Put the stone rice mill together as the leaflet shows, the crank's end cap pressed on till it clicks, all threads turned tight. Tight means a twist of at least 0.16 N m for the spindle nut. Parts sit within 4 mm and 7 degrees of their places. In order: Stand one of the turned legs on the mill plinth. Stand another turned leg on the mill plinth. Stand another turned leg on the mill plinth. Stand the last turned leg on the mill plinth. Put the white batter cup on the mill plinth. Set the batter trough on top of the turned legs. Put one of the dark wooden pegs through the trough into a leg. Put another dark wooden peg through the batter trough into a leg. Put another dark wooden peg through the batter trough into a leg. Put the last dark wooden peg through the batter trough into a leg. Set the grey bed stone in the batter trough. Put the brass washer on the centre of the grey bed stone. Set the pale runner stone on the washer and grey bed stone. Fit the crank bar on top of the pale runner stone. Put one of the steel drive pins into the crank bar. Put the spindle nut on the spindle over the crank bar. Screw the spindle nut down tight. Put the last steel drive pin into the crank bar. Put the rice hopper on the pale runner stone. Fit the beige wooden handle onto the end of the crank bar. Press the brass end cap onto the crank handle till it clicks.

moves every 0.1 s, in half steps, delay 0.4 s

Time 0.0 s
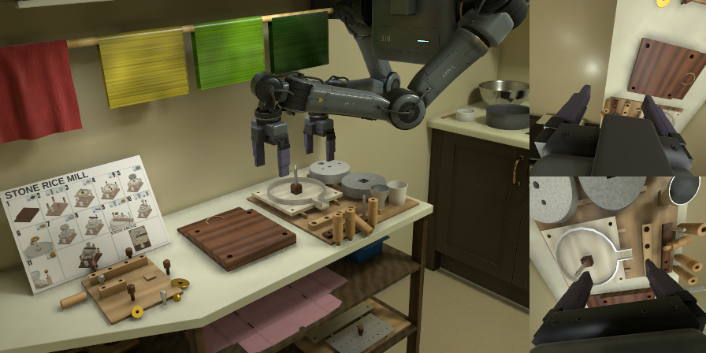C522 R541641649500600500560500420094e607596709 L501615557500600500440500580094e588582570

hold
B501501498
B502505494
B504511487
B506517481
B508522475
B510526468
B512531462
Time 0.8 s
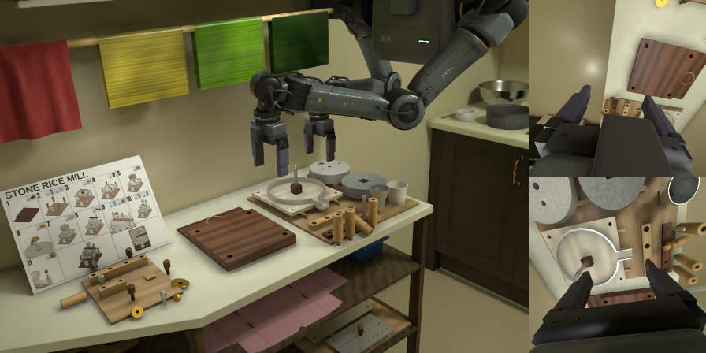C522 R541641648500600500559500419094e608596709 L500615558500600500441500581094e588582569

B514536457
B516540452
B518544447
B519548442
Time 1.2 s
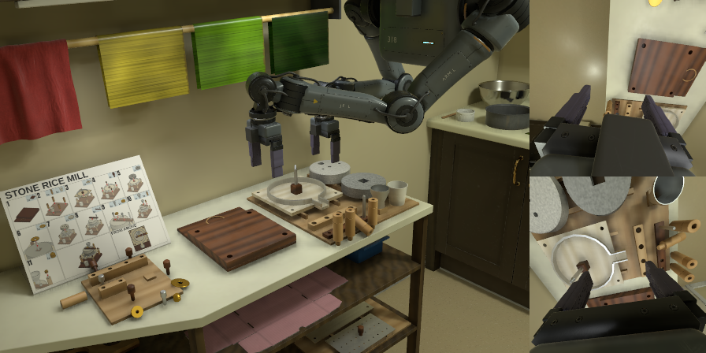C522 R546641644500600500551500414094e617596700 L497615558500600500448500586094e585582562

B521551438
B523554434
B524557431
B525559428
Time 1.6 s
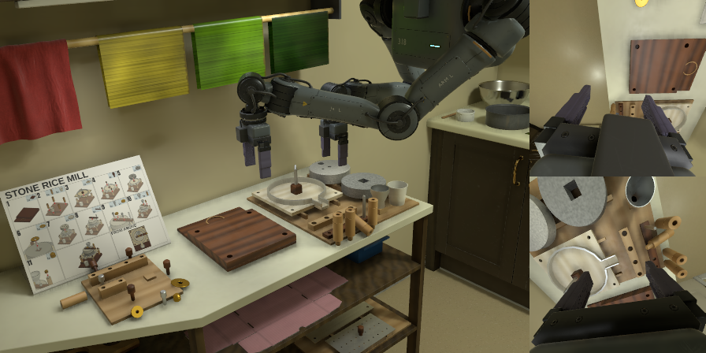C522 R553641636500600500537500407094e630596681 L491615558500600500462500593094e579582550

B526561425
B528563423
B528565421
B528565420
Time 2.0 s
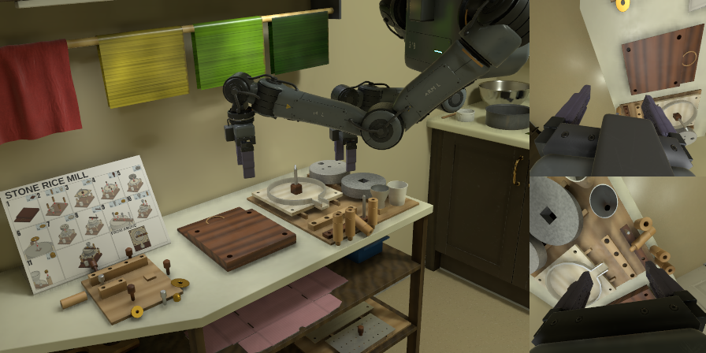C522 R560641624500600500517500401094e645596652 L483615560500600500482500598094e568582534

B529566419
B529566420
B528565420
B528565421
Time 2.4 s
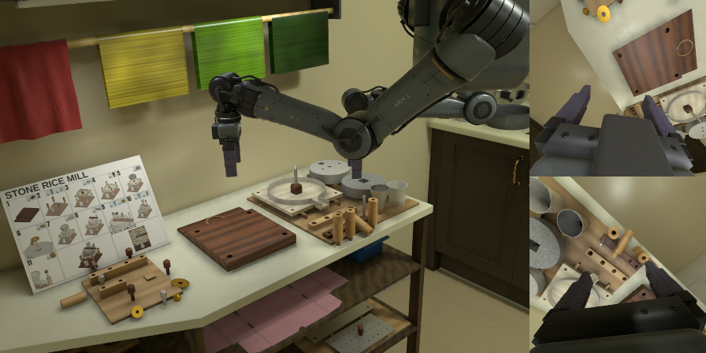C522 R564641608500600500493500400094e654596616 L475615565500600500507500600094e551582519

B528564422
B527562424
B526560427
B524558429
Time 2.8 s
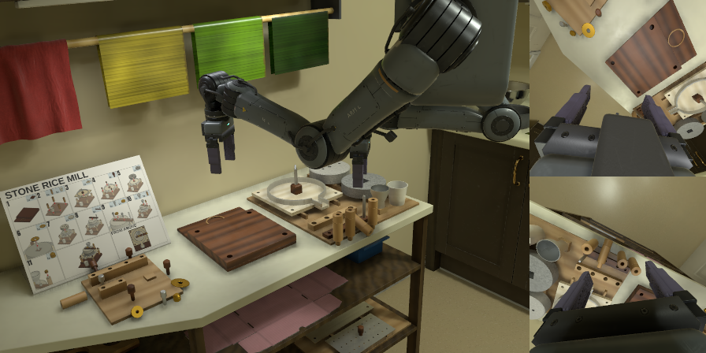C522 R565641591500600500468500405094e654596576 L468615572500600500531500595094e530582509

B523555433
B522552437
B520549441
B518545445
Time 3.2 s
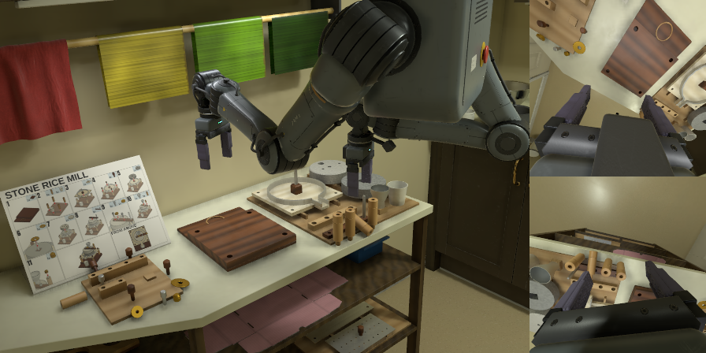C522 R562641576500600500447500415094e644596540 L463615579500600500553500585094e508582504

B516541450
B515537456
B513532461
B511528466
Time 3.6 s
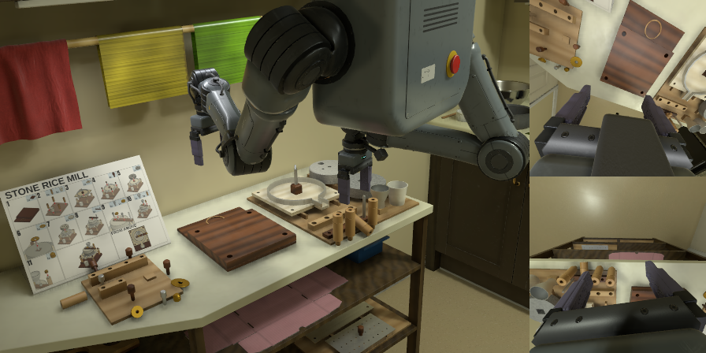C522 R556641564500600500432500427094e630596512 L460615587500600500568500573094e489582503

B508523472
B506518479
B505512485
B503507491
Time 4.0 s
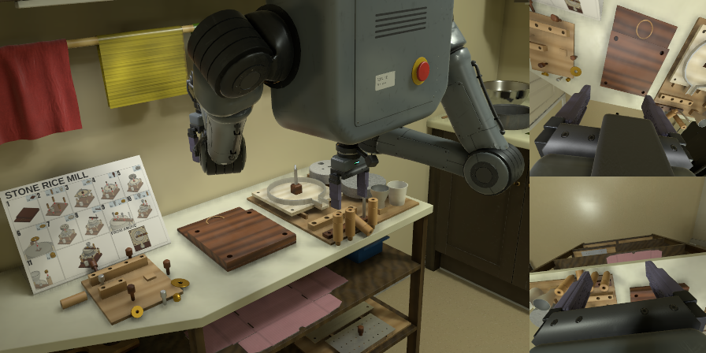C522 R552641556500600500422500437094e617596494 L459615592500600500577500564094e476582506

hold
hold
hold
hold
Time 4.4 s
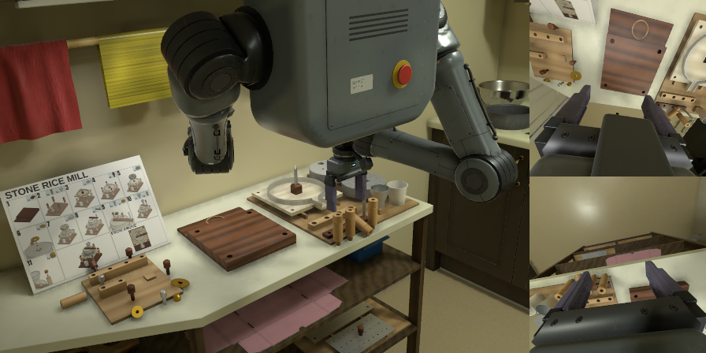C522 R549641553500600500419500442094e609596486 L459615594500600500581500559094e470582507

hold
L498498500
L495492503501502506500
L488482509505506511500
L479470515509512519500
